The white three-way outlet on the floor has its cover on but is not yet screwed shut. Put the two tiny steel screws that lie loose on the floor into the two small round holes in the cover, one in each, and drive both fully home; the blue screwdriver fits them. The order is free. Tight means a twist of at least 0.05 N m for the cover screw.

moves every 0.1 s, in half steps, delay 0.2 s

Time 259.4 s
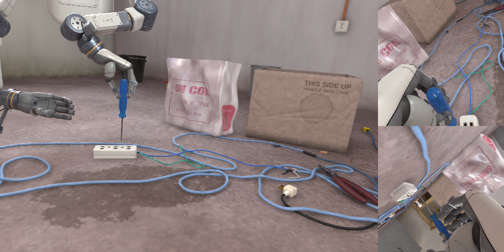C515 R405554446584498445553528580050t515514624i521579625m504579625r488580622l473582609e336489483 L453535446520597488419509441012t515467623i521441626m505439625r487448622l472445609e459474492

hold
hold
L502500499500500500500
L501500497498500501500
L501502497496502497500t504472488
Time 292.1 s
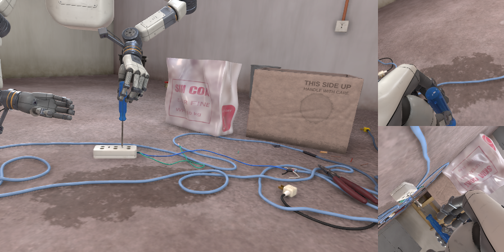C515 R406554446584497446553528580050t515514624i521579625m504579625r488580622l473582609e336489483 L453536445474593475451509587011t515467623i520441626m502440624r487448622l472445609e494455513

L501506502501598502500
L502506504500596500500t500471488
L501506502500596500500e474524462
L501506502500594500500
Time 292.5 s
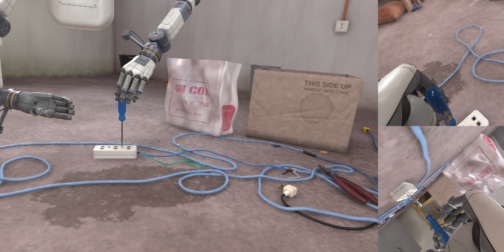C515 R406554446584498445553528580050t515514624i521579625m504579625r488580622l473582609e336489483 L452536445464593499520509598011t515467623i520441626m502440624r487448622l472445609e496448514

L499506503502586499500
L498506501502580499500
L498500501500556500500
L499492503500522500500
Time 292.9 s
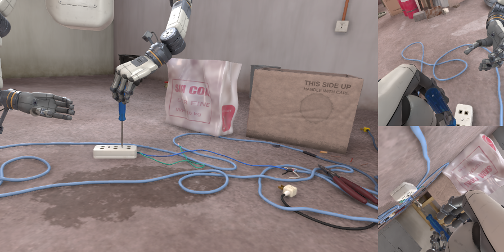C515 R406554446584498446553528580050t515514624i521579625m504579625r488580622l473582609e336489483 L452536446472593521576509564011t515467624i520441626m502440624r487448622l472445609e489453503

L501490502500478500500
L503494501500440500500
L502496504500420500500t501471487i500516494
L502496504500410500500
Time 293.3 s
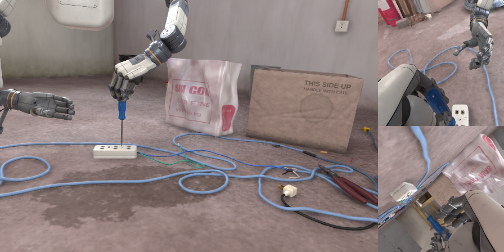C515 R406554446584498446553528580050t515514624i521579625m504579625r488580622l473582609e336489483 L453535446472594522578508562011t513467624i520442626m502440624r487448622l472445609e485454499

L499498503500406500500
L498498501500408500500
L498496501498408501500e509484511
L501498502499406498500e500516512
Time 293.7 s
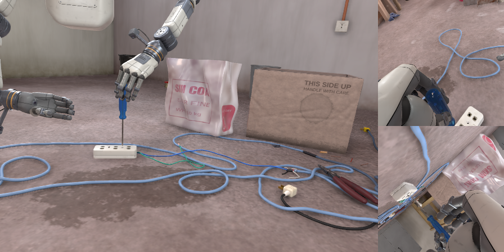C515 R406554446584498445553528580050t515514624i521579625m504579625r488580622l473582609e336489483 L452535446464593501523508597011t513467624i520442626m502440624r487448622l472445609e496448513

L501504506501404497500
L500502504502402499500
L499500503502400499500e461552458
L500502500501400497500
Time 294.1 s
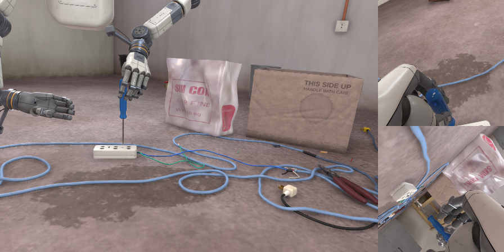C515 R406554446584498446553528580050t515514624i521579625m504579625r488580622l473582609e336488483 L452534446472593477455508589011t513467624i520442626m502440624r487448622l472445609e496450515

L498502496498400496500e431562440
L498502496499396498500
L497500495499396498500e411554446
L495500496499396498500
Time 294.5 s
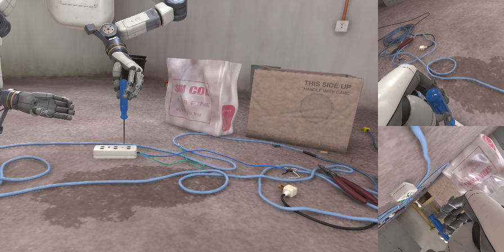C515 R406554446584498446553528580050t515514624i521579625m504579625r488580622l473582609e336488483 L453535446495594465406508533011t513467624i520442626m502440624r487448622l472445609e485462505

L495500496499396498500
L497502499502424499500
L498502501502468499500t503470487
hold
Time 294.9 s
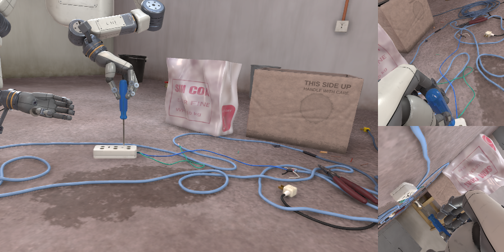C515 R406554446584498445553528580050t515514624i521579625m504579625r488580622l473582609e336488483 L453535446521594472409508460011t513467624i520442626m502440624r487448622l472445609e466473495

hold
hold
L501498497498500501500
L500500496
L497500490e494494489
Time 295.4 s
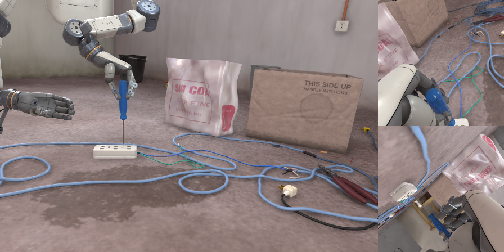C515 R406554446584498445553528580050t515514624i521579625m504579625r488580622l473582609e336488483 L453535446523594474412509453011t513467624i520442626m502440624r487448622l472445609e462474494

L495500487
L497502490
L499504498
L498504501
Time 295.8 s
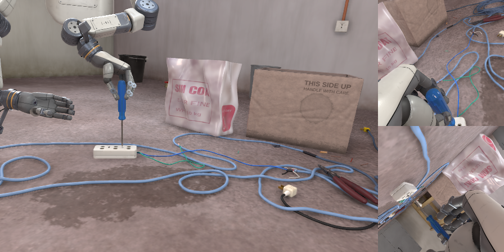C515 R406554446584498446553528580050t515514624i521579625m504579625r488580622l473582609e336489483 L453536444523594473412508453011t513467624i520442626m502440624r487448622l472445609e461473492

L500506500
hold
hold
hold
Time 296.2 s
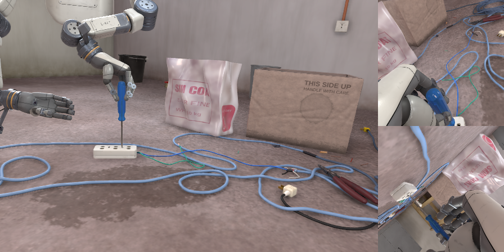C515 R406554446584498445553528580050t515514624i521579625m504579625r488580622l473582609e336489483 L453536444523593473412508453011t513467624i520442626m502440624r487448622l472445609e460473492

L498500501
L498496501
L501496502
L502498504
L500504504
L499508503
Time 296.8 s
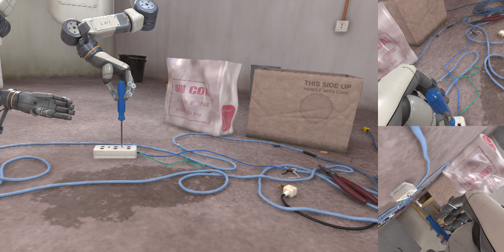C515 R406554446584498446553528580050t515514624i521579625m504579625r488580622l473582609e336489483 L452536444523594473412508453011t513467624i520442626m502440624r487448622l472445609e460473492

hold
hold
L500504500500544500500
L499504503500586500500e576478531
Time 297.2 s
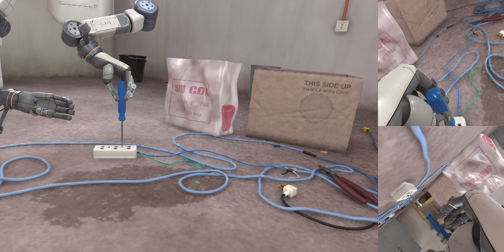C515 R406554446584498445553528580050t515514624i521579625m504579625r488580622l473582609e336489483 L453536445523593473412508453011t513467624i520442626m502440624r487448622l472445609e460474492

L501504506502604499500
L501504506503604501500
L502506508501606502500e591446548
L500506509501604502500e582438549
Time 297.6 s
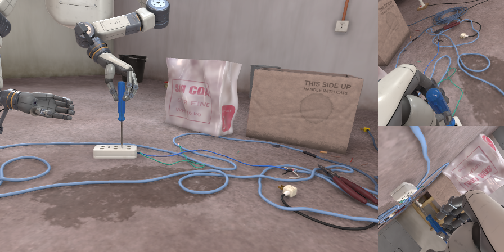C515 R406554446584498446553528580050t515514624i521579625m504579625r488580622l473582609e336488483 L452536444508593465400509500011t514467624i520442626m502440624r487448622l472445609e473470498

L500504509500604500500e571438554
L501504506500604500500e557442553
L503504505500604500500
L505504504500602500500
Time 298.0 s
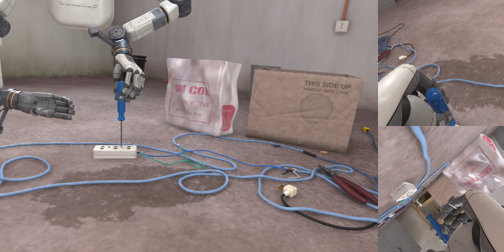C515 R406554446584497446553528580050t515514624i521579625m504579625r488580622l473582609e335489483 L451536445481593469429509570011t514467624i520442626m502440624r487448622l472445609e490457508

L505504504500600500500
L505504502500596500500
L505504502502594499500
L505506502502596499500
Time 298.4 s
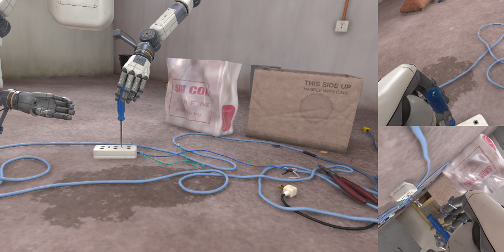C515 R406554446584498445553528580050t515514624i521579625m504579625r488580622l473582609e336489483 L451536446466593490497509600011t514467624i520442626m502440624r487448622l472445609e497449515

L505506502500592500500m503515493
L504506503500586500500
L502504499500580500500
L500498500500552500500
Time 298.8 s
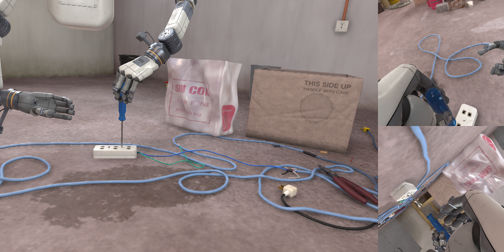C515 R406554446584498446553528580050t515514624i521579625m504579625r488580622l473582609e336489483 L452536447468594514561509579011t514467624i520442626m503440624r487448622l472445609e492452507

L499490503500516500500t502470486m500515493
L500488500502470499500
L499492498504432500500
L499496498504412500500
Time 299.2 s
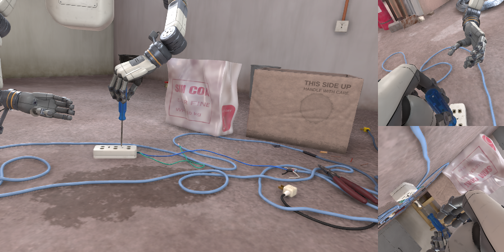C515 R406554446584498446553528580050t515514624i521579625m504579625r488580622l473582609e336489483 L453536447475594525585509551012t513467623i520442626m505439625r487448622l472445609e484455498

L498498501502408499500t504471487m502516492
L498498501500408500500
L496496500498410501500
L497496499498414501500
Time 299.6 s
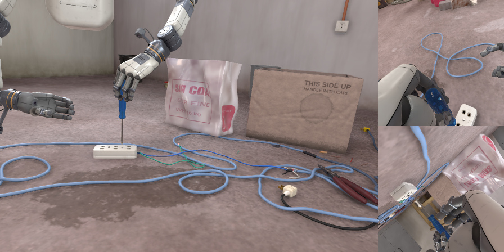C515 R406554446584498445553528580050t515514624i521579625m504579625r488580622l473582609e336489483 L452535446466593510543506590011t513466623i520442626m504439625r487448622l472445609e495449511

L500500500499410498500m500515493e498520508
L499502503501404497500
L501504506504402498500
L500500500499402498500
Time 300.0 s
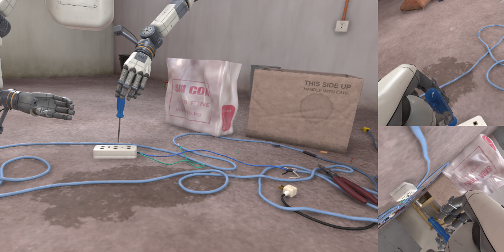C515 R406554446584498445553528580050t515514624i521579625m504579625r488580622l473582609e336489483 L451534445466593485478508597012t513466623i521442626m505438625r487448622l472445609e497446513

L499502498499398498500t505470487e441564446
L500502496499398498500
L499502494499396498500e417560441
L497502495501398497500
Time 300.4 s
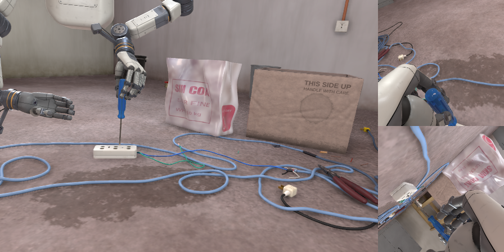C515 R406554446584498446553528580050t515514624i521579625m504579625r488580622l473582609e336488483 L452535446485593467418506556012t514466623i521442626m505438625r487448622l472445609e489459507

L496500493499396498500
L497502495499400498500
L499502498500426500500
L500500500500468500500
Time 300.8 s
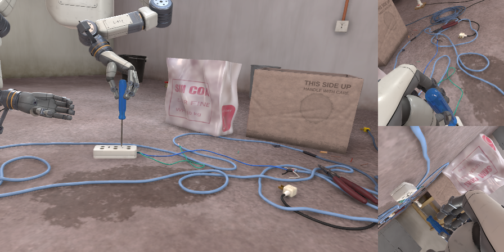C515 R406554446584498446553528580050t515514624i521579625m504579625r488580622l473582609e335489483 L453535445512593466402507483012t514466623i521442626m505438625r487448622l472445609e470471496

Lt506470487
hold
hold
L497500506
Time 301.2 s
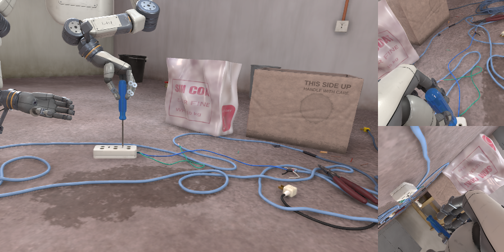C515 R406554446584498446553528580050t515514624i521579625m504579625r488580622l473582609e335489483 L453535445523593472413507451012t514466623i521442626m505438625r487448622l472445609e461474493

L493502513500500500500e499510510
L495504512e497512511
L497504504
L500506500
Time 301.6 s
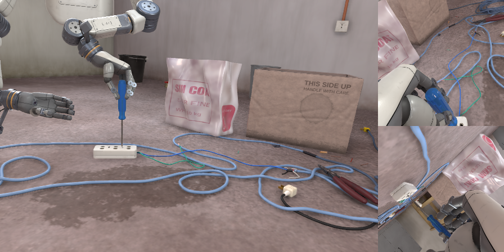C515 R406554446584498445553528580050t515514624i521579625m504579625r488580622l473582609e336489483 L452536447523593472413507451012t515466623i521441626m505438625r487448622l472445609e461475494

L500506500500508500500
L504504500500544500500
L508504502500582500500
L510504506500600500500e594462542
